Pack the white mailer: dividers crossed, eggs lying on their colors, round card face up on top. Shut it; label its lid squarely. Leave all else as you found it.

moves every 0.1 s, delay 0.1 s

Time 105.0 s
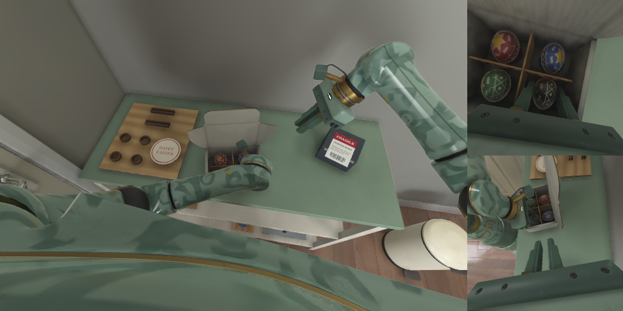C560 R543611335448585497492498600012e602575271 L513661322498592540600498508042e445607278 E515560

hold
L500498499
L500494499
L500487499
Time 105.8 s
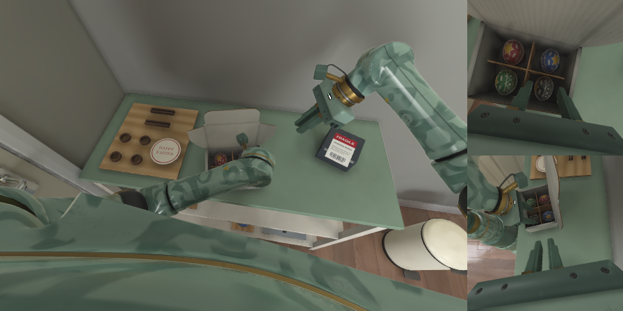C560 R543611335448585497492498600012e602575271 L512650321499592540600498508049e445608276 E515560

L468476494e478504488
L456487495501500501500e463501489
L449495499502502501500e451496494
L446498504502503501500e442489499
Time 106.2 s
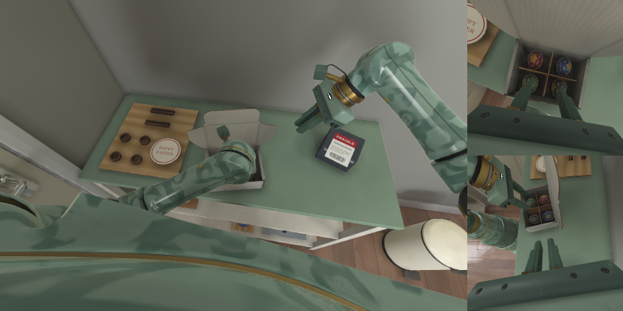C560 R543611335448585497492498600012e602575271 L498641319499591541600498507049e436610272 E515560

L445499508503504500500e438482503
L446500510504505500500e436474503
L446500512504506501500
L446500513503506501500
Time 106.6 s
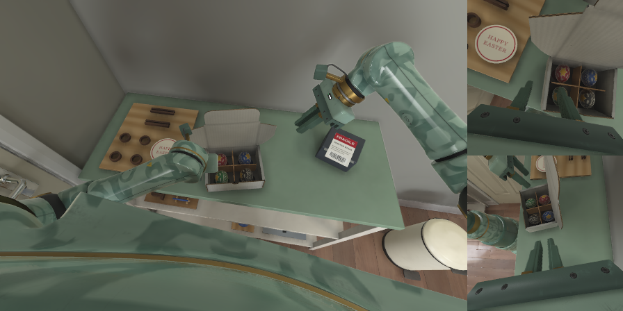C560 R543611335448585497492498600012e602575271 L475640322502589545600498500049e410602272 E515560

L450501516503505500500
L455501522503504500500
L462502531
R500500500 L468504539
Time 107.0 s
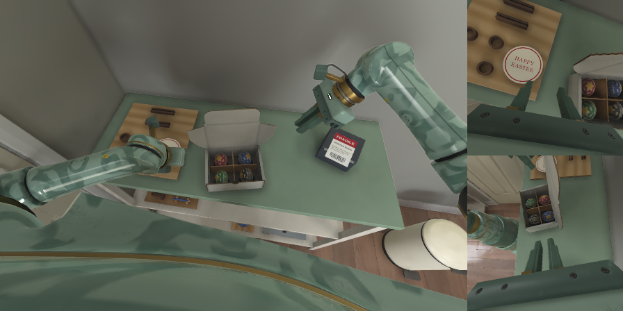C560 R543611335448585497492498600012e602575271 L454641330505587549600499493049e388586272 E515560

L474504544
L478504542500499500500e500491515
L484503532
L490502520
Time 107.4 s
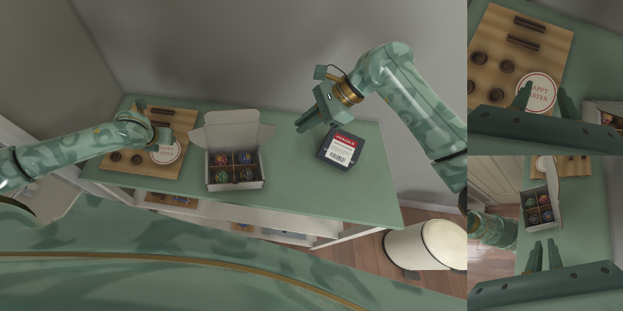C560 R543611335448585497492498600012e602575271 L444643348504587549600499494049e385579277 E515560

L495500508
L499499502
hold
hold
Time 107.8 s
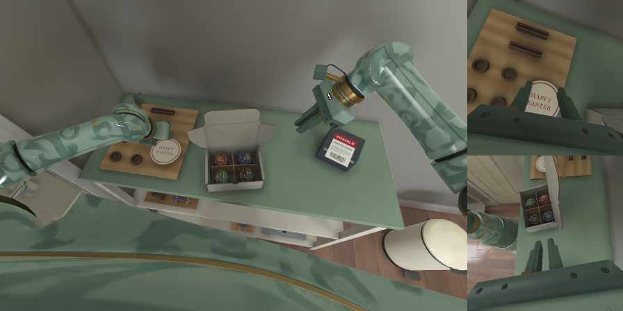C560 R543611335448585497492498600012e602575271 L442644352504587549600499494049e386578279 E515560

hold
hold
hold
L500500499
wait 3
L500501499500500500540
L500503500500500500540
L500507500501500500540
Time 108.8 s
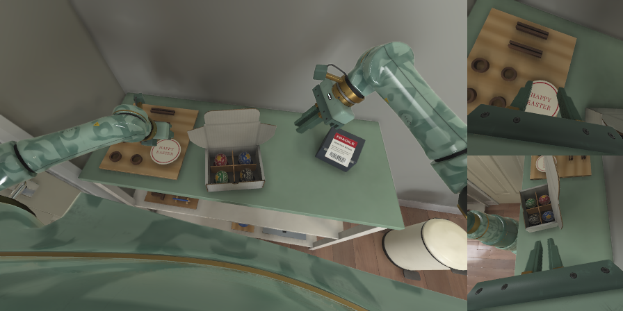C560 R543611335448585497492498600012e602575271 L442644352504587549600499494054e386578279 E515560

L500510500501500500525
L500513500
L500513501
L500514501
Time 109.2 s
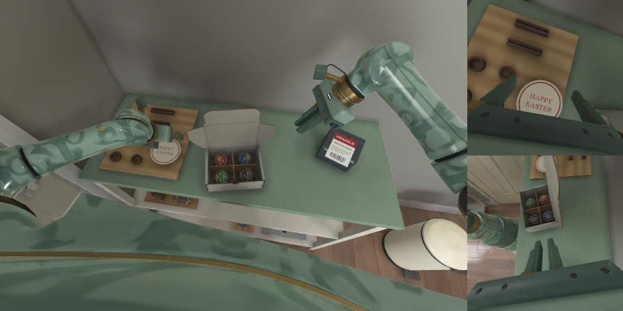C560 R543611335448585497492498600012e602575271 L442648352504587550600499494110e387581279 E515560

L500514500
L499514498
L499514496
L500511495
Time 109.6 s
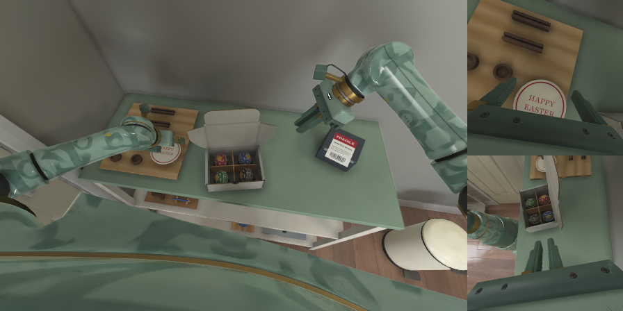C560 R543611335448585497492498600012e602575271 L442654352504587550600499494110e389583278 E515560

L499507494
L500503494
L500500496
hold
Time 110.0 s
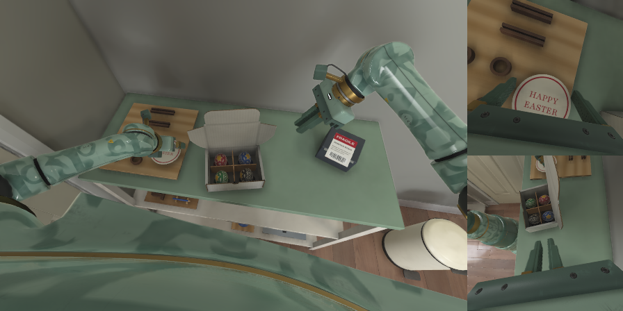C560 R543611335448585497492498600012e602575271 L442658350504587550600499494110e389585276 E515560

hold
L500500499
hold
L500500499500500500492
hold
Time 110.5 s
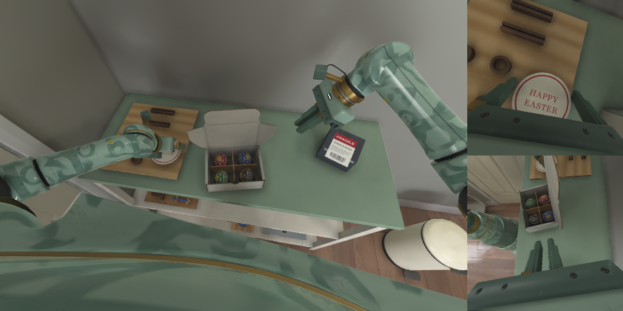C560 R543611335448585497492498600012e602575271 L442658349504587550600499494110e389585276 E515560

hold
L500499500
hold
hold
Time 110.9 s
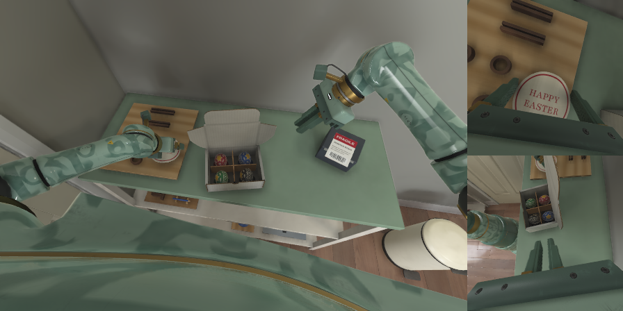C560 R543611335448585497492498600012e602575271 L442658349504587550600499494102e389585276 E515560

L500499500
L500494500
L500488499
L503481494500499500500
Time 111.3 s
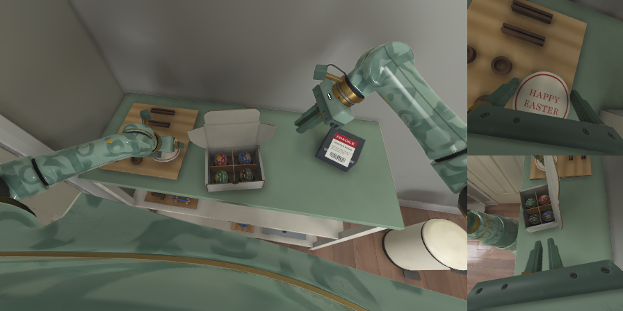C560 R543611335448585497492498600012e602575271 L442656349504587550600499494102e389584276 E515560

L507477487
L514479475500497500500
L520484465500496500500
L526487460500495500500
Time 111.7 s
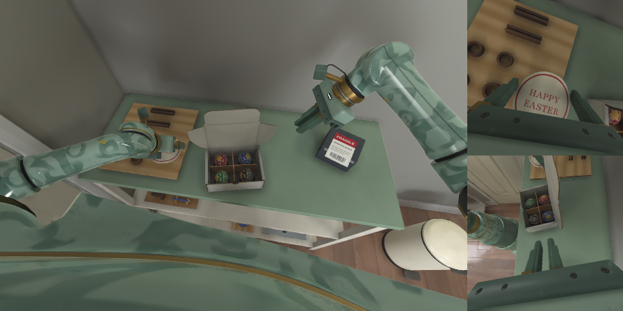C560 R543611335448585497492498600012e602575271 L446648341503587550600498497102e386582275 E515560

L530490461500495500500e514520490
L537494471500495500500e526528494
L544496483500495500500e539535497
L550498494499496500500e551537501
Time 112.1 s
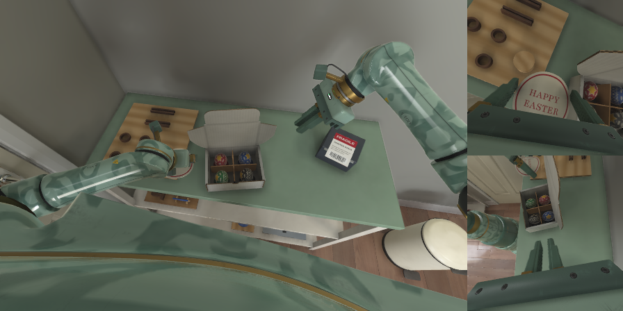C560 R543611335448585497492498600012e602575271 L460644328499587550600498504102e392590270 E515560

L553500501499496500500e557533505
L555500504500497500500e559527507
L554500505500497500500e558520507
L551502507e553512509
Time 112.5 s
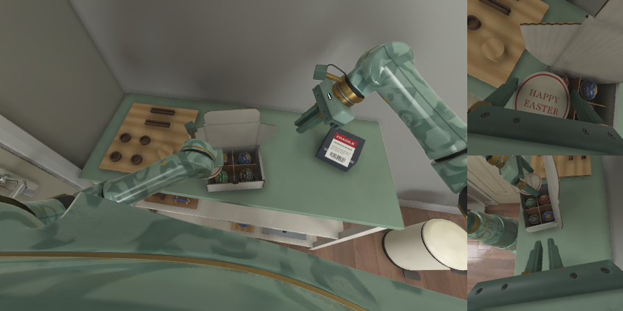C560 R543611335448585497492498600012e602575271 L483644328496587549600499510102e415604272 E515560

L547503508e546505511
L535503507
L522502506501501499500
L510501503
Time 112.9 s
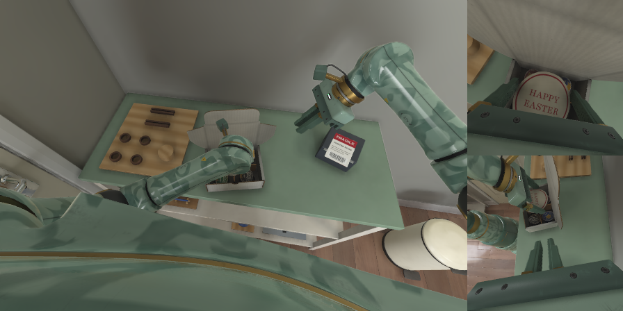C560 R543611335448585497492498600012e601575271 L500645331495587549599499511102e435608276 E515560

hold
hold
hold
hold
hold
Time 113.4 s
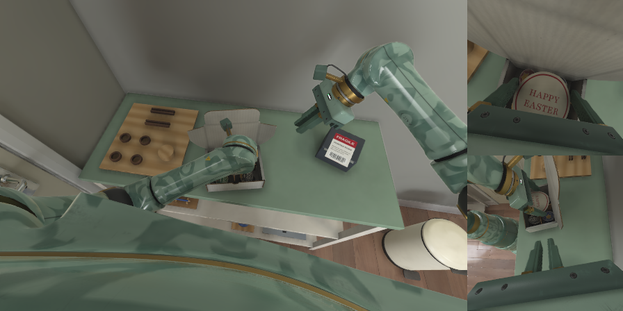C560 R543611335448585497492498600012e602575271 L502645332497587549599498510102e437608277 E515560

hold
L499500500
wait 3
L500502501
L500506502500501500500
L500511502
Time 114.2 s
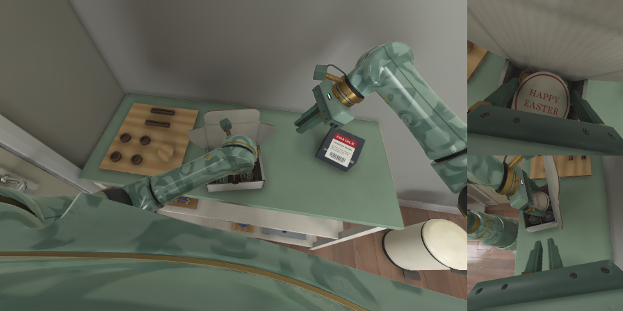C560 R543611335448585497492498600012e602575271 L502646333497587549599498510102e437608277 E515560

L500514502500501500500
L500514502
L500512502500501500500
L499508501
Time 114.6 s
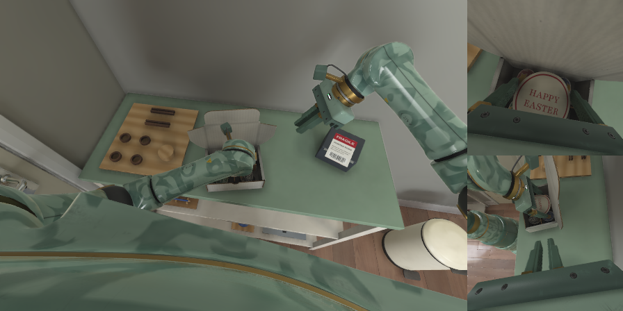C560 R543611335448585497492498600012e602575271 L502652333497587549600498509102e436607278 E515560

L499504500
L500502499
hold
hold
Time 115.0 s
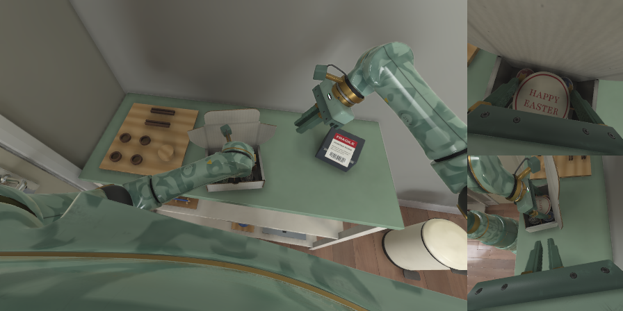C560 R543611335448585497492498600012e602575271 L501654334497587549600498508102e436607279 E515560

hold
hold
R500499500500500500512 L500499500500500500508
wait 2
R500500499
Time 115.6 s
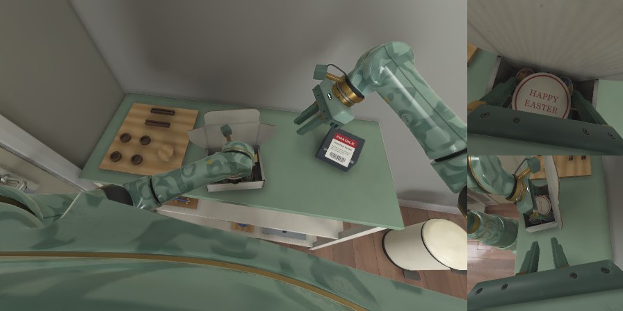C560 R543611335448585497492498600024e602575271 L501654334497587549600498508110e436607279 E515560

L500499499
L500494498
L500488497e499500500
L500480494500499498500e497501498
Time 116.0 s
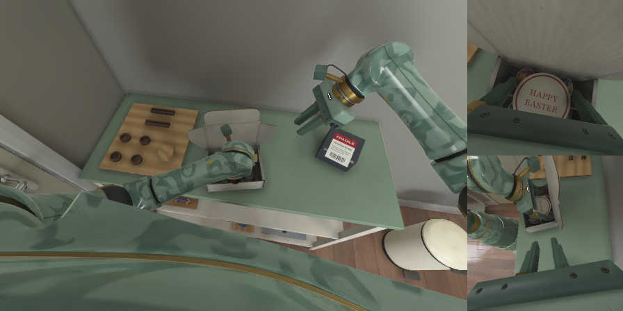C560 R543611335448585497492498600024e602575271 L502653333497587549600498508110e436607278 E515560

L499475491499497494500
L496476489497494486500
L494479488496491479500
L493483487495488474500
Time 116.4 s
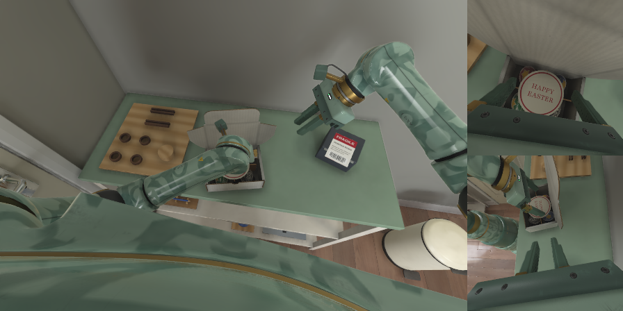C560 R543611335448585497492498600024e602575271 L501643330505588548598488513110e433608275 E515560

L492486487494486471500e463497480
L491486488493486470500e460494480
L490485489491487471500e461491480
L488486491487488473500e463489484
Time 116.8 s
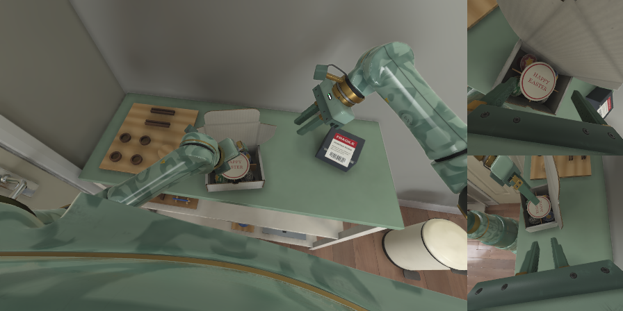C560 R543611335448585497492498600024e602575271 L497636325532584543581452533110e418607267 E515560

L486486493483489474500
R499501501 L484485495480491474500
R498501503 L483485496478492475500
R495504507 L484484497478492475500
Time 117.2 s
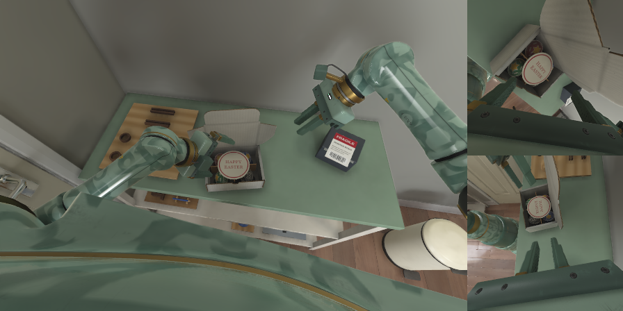C560 R543611335448585497492498600024e602575271 L491630321558575531551437558110e403601261 E515560

R493507511 L484483497478492475500
R489510515 L483482498478492476500e477482491
R488511517 L483480499477491477500e483485491
R488511518499501499500 L483477501475492478500e486487494
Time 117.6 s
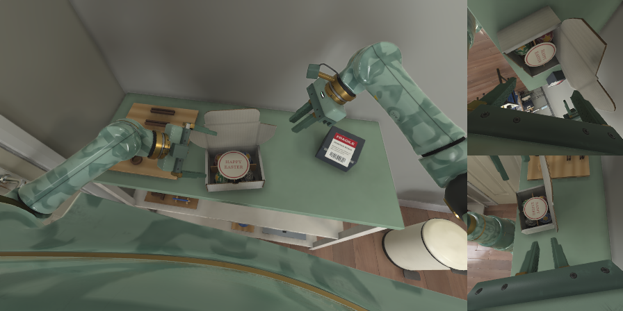C560 R540614339448585497492498600024e597576274 L484622320580558517520447582110e390592258 E515560

R490510516 L483475503474492479500
R492507512 L484474506474493482500
R495505508 L486474510476494484500
R498502504 L490478518482496488500
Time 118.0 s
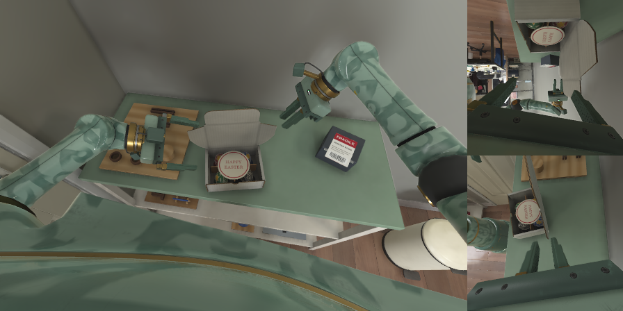C560 R535619346449586496492500600024e588575279 L476612322592537510497479598110e385586257 E515560

L494484525488498492500
L498490524494499496500
L499495518
L500498509
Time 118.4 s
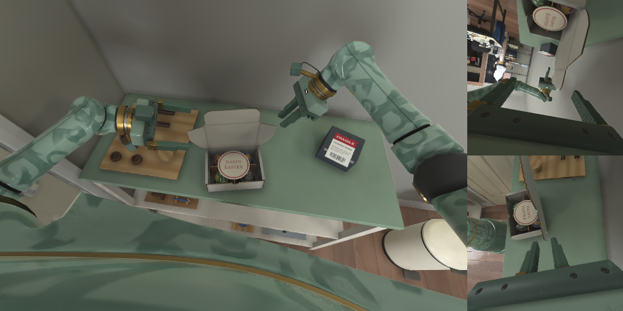C560 R534619347449586497492499600024e587575280 L473605331596526508492500600110e385585264 E515560

hold
hold
hold
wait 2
R502500500 L501500500 B500500501
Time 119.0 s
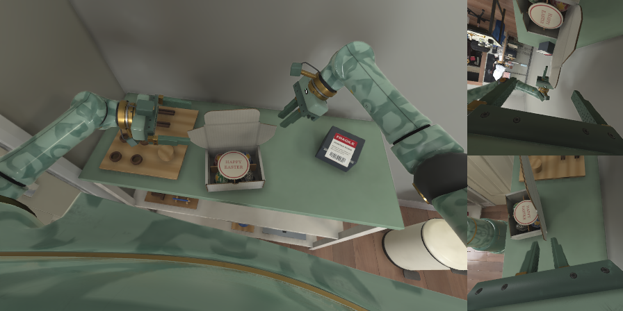C560 R535619347449586497493499600024e587575280 L473605334596526508492500600110e386585266 E515560

R504500500 L504500501 B499501503
R507499499500501500500 L507500502500501500500 B498501506
R511499498500502500500 L510500503500502500500 B497502509
R514499498500503500500 L513499504500503500500 B497503513
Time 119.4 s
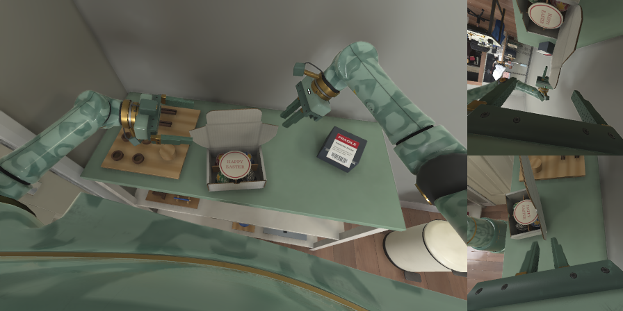C560 R537619347449586497494499600024e588575279 L475605335596526507493500600110e387586268 E515560

R517500498500503500500 L516499505500503500500 B496504516
R519500498500503500500 L518500506500503500500 B495504518
R522500497500504500500 L520500506500504500500e517510515 B495504519
R524499496500505500500 L522500506501504500500e519509517 B494504521
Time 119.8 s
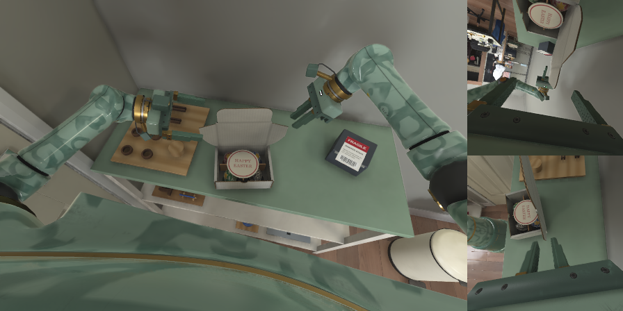C560 R545619346449586500498499600024e593575276 L483605337596526502498500600110e392588274 E515560

R526499497500505500500 L524499506500504500500e518507518 B494505522
R526499496500504500500 L524499506500504500500 B494505522
R524500495500504500500 L523500506500504500500 B494505522
R524500495500504500500 L524500505500505500500 B494505522
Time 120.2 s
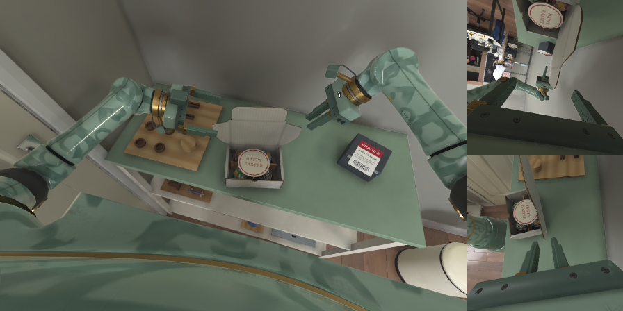C560 R556619345449586503505499600024e600575272 L493605340596526496505500600110e400591282 E515560

R524499495500504500500 L523499504500504500500 B494504522
R522499495500504500500 L521499504500503500500 B495504520
R519500495500504500500 L519500502500503501500 B495504518
R516500495500503500500 L516500502500503500500 B496503515
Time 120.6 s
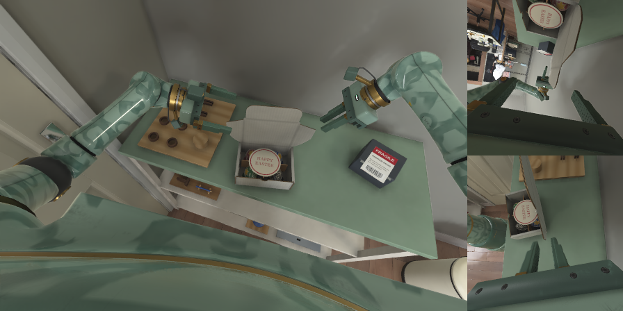C560 R565619343449586507511499599024e605575268 L503605342596526490511500599110e408593288 E515560

R513499496500502500500 L513500502500503500500 B496503513
R511499497500502500500 L511499501 B497502510
R507500498 L507499501501501500500 B498502507
R503500498 L503499500
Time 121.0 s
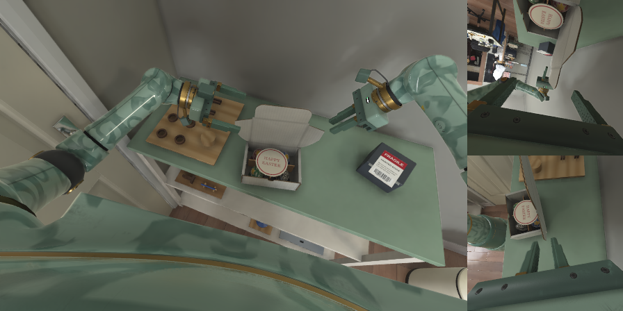C560 R571619342449586508515499599024e608575265 L508605343595526486514500599110e413593292 E515560

R501500499 L501500500500500500500
hold
hold
R500499500
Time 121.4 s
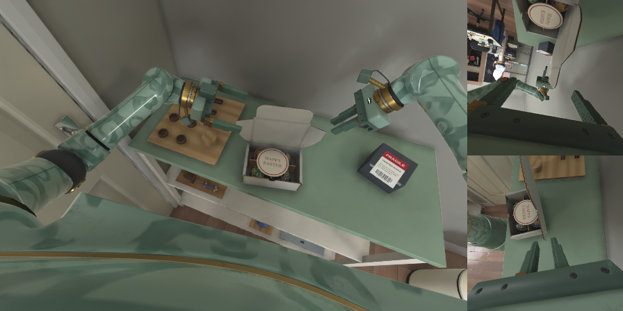C560 R571619342449586508515499599024e609575265 L508605343595526486515500599110e413593292 E515560

hold
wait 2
R500500499500500500492 L501500501500500500460
R499502499 L503500503500500500460
R498504499 L505500505500500500460
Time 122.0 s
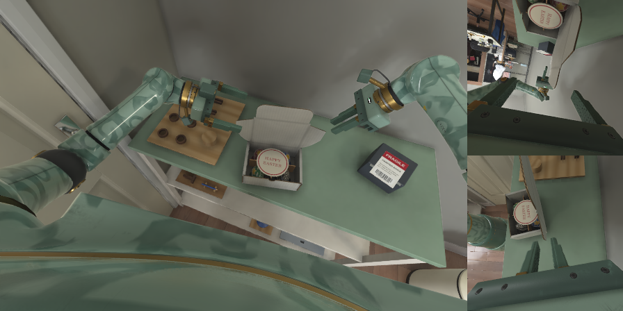C560 R571619342449586508515499599016e609575265 L509605343595526486515500599095e413593292 E515560

R496506499501501499500 L507500507500500501460
R495508499 L508500508499500501461
R494511499 L509501509
R492514500 L510501508
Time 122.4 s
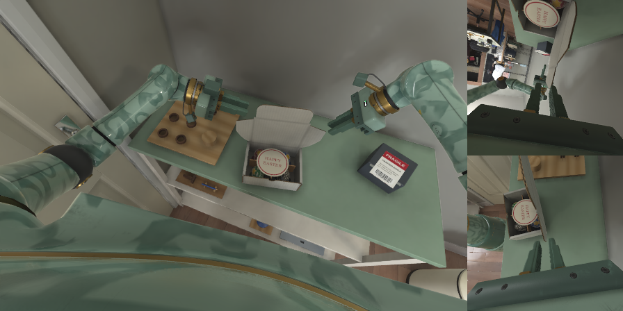C560 R570622341450586509516498599016e608576264 L511605346595527486515500599016e417592295 E515560

R491516501 L512502506500501500500
R491515501 L514503503
R491514501 L517505500
R494510501 L517505498
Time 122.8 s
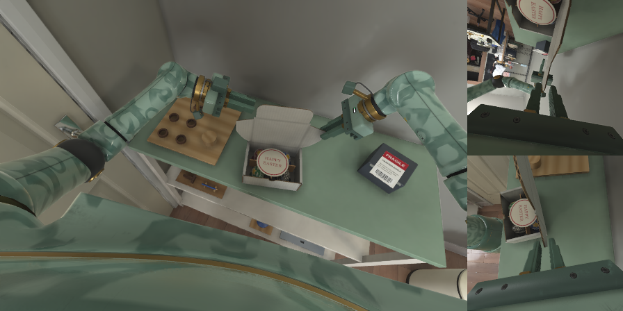C560 R566628342450586509516498599016e605579264 L517606348595527484516501599016e422592298 E515560

R496506500 L516504497
L512503498
L508502498
R500500500 L504501499
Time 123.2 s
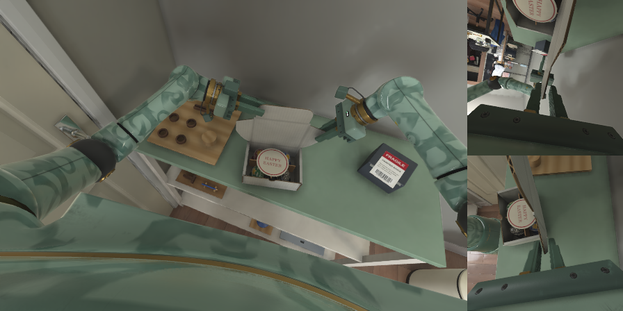C560 R564631342450586509516498599016e603581265 L523608348595527485516501599016e427593299 E515560

hold
hold
hold
R500499499500500499496 L500499499500500500496
hold
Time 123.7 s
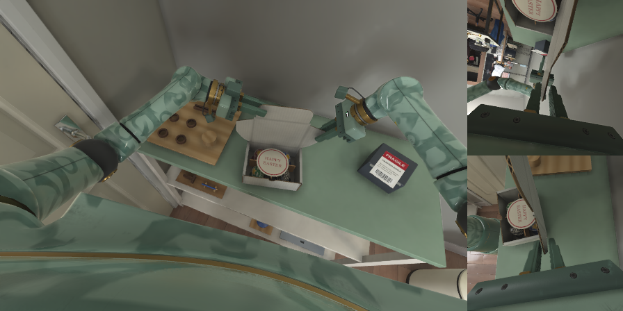C560 R564631342450586510516498599016e603581265 L524608348595527485516501599016e428593299 E515560

R500499500500500500496 L499500499500500500497
R500500500500500500497 L499500500
R500500500500500500497 L500499500500500500497
hold
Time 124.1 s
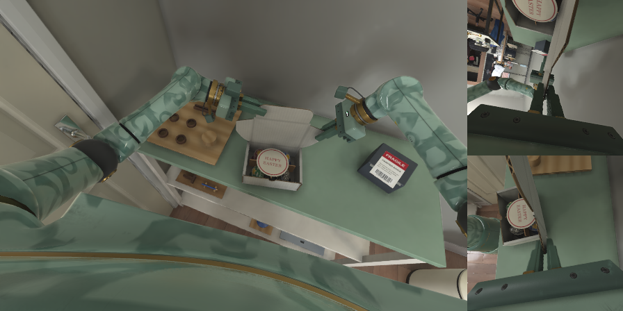C560 R564631342451586509516498599008e603581265 L524608348595527485516501599008e428593299 E515560

R500499499500500500497 L500499499500500500497
hold
L500500498503500500500
L500500497507500499506
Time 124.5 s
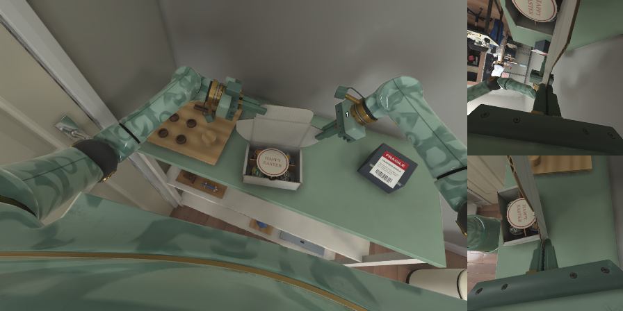C560 R564631342451586509516498599002e603581265 L524608348595527485515501599002e428593298 E515560

L499501495514500498500
R499499500500500500506 L499501492524501497500
L499503490530501496500
L499504489533501495500
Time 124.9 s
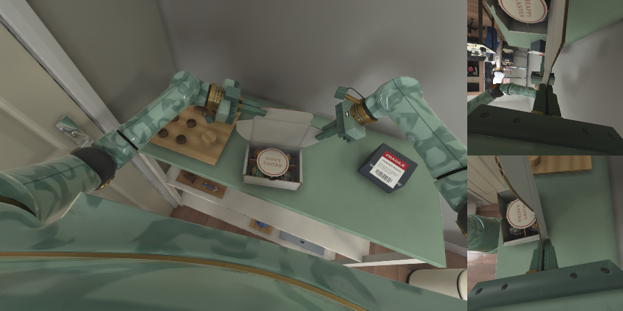C560 R564631342451586510516498599002e603581265 L524609346596526491514479597002e426596294 E515560

L499506490535501495500e504519471
L500507490535501495500
R500499499 L500508491535501495500
L500509492535501495500
